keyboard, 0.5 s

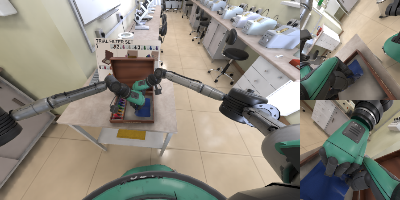R -73 477 411, -16 99 5, -99 -15 -3, 0, tips 16 38 124, 23 52 126, 5 51 125, -12 47 122, -28 49 109. L -70 478 333, -13 97 18, -99 -12 -3, 0, tips 13 -38 125, 20 -52 126, 3 -51 126, -13 -48 122, -28 -49 110. Base. Head -7 46. Camera 546, 1 77 64, 100 -1 0

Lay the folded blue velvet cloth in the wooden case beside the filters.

R> a26 f31 q1 j3 L> a26 f31 q1 j3
